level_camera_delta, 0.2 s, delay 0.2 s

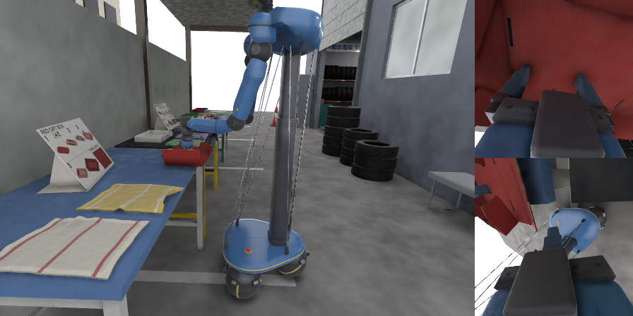R -171 409 1835, -9 77 -64, -1 64 77, 0. L -289 417 1478, 0 100 0, 4 0 100, 94. Base. Camera 1232, 1 26 97, 100 -3 0

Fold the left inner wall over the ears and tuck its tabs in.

R496506489500500500500 L501513499500500500500 B500500500
